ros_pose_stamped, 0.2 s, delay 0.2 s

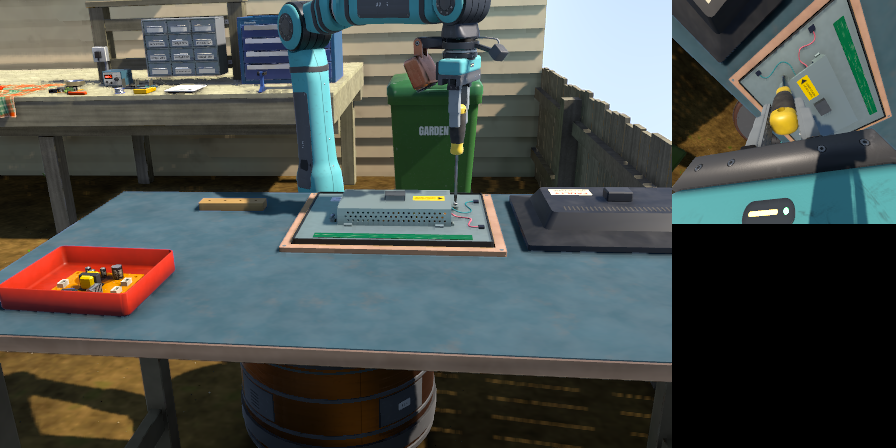R 411 322 1057, 0 0 -100, 91 -41 0, 31. Base. Camera 1706 240 1296, -93 -12 -33, -12 99 -4
pose: {position: {x: 0.4111, y: 0.3222, z: 1.0572}, orientation: {x: 0.841, y: 0.542, z: 0.001, w: 0.001}}
gripper: {position: 0.0307}
base: {forward: 0.0000, left: 0.0000, turn_left: 0.000}

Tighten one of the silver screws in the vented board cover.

pose: {position: {x: 0.4093, y: 0.3219, z: 1.0586}, orientation: {x: 0.488, y: 0.873, z: 0.003, w: 0.004}}
gripper: {position: 0.0000}
base: {forward: -0.0002, left: 0.0000, turn_left: 0.000}
